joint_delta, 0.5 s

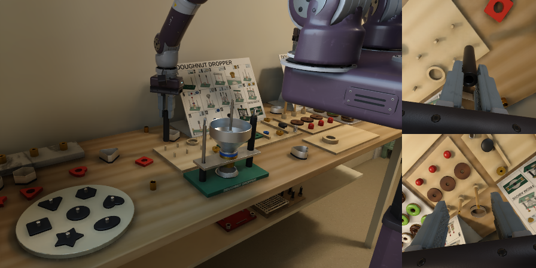R joints 40 37 16 86 0 41 0, 407 -476 291, 0 0 -100, 64 77 0, 59. L joints -9 66 16 57 -1 41 -51, 572 110 148, 1 1 -100, 87 50 1, 20. Torso joints 875. Base. Camera -169 740 480, 63 -68 -38, -72 -69 3

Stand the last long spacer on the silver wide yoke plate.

R500500500500500500501500 L514215597771505425338494 B500500500
